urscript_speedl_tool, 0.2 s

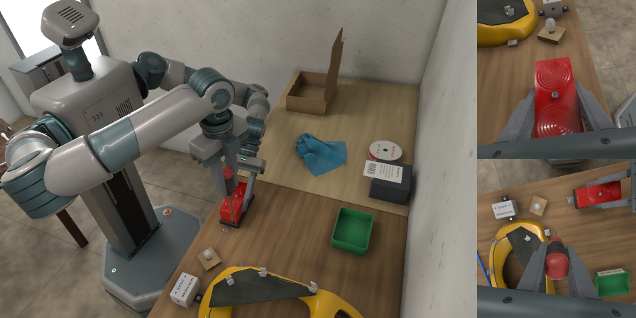R -79 577 539, 0 100 0, 69 0 72, 29. L -89 833 689, -30 67 -68, -92 0 40, 56. Base. Camera 875, -6 67 74, 100 9 0

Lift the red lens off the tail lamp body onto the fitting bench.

speedl(in_tool([0.000, 0.000, 0.000, 0.00, 0.00, 0.00]), a=5) # right
rq_move(218) # right
speedl(in_tool([0.034, 0.000, -0.029, 0.00, 0.00, 0.00]), a=5) # left
rq_move(148) # left
set_base([0.000, 0.000, 0.00])
